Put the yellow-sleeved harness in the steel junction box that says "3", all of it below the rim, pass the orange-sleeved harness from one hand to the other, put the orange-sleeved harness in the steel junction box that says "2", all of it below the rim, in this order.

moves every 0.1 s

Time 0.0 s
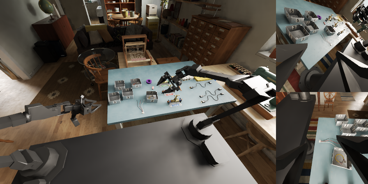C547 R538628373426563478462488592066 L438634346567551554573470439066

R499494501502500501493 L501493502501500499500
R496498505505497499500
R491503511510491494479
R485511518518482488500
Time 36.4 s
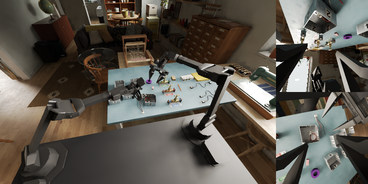C547 R530630398462588472409460498066 L516646384566558548451484586065

hold
hold
hold
hold
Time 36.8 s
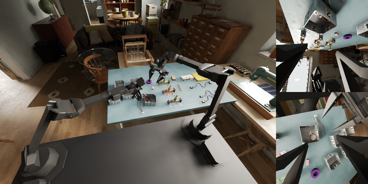C547 R530630398462588472409460498066 L516646384566558548451484586065

done
